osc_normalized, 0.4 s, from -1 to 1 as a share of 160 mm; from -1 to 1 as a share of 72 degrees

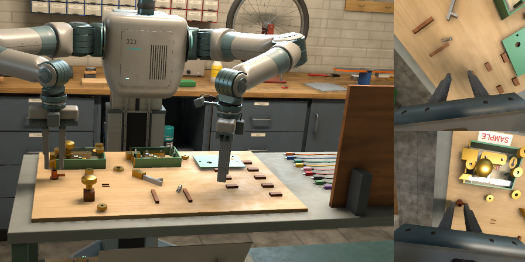R 565 -316 938, 0 0 -100, 0 100 0, 28. L 692 142 950, 0 0 -100, -92 39 0, 52. Base. Camera 2021 -291 1481, -93 24 -28, 23 97 7

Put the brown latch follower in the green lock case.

[-0.005, 0.001, -0.091, 0.000, 0.000, 0.000, 0.56, 0.000, 0.000, 0.000, 0.000, 0.000, 0.000, 0.19, 0.000, 0.000, 0.000]
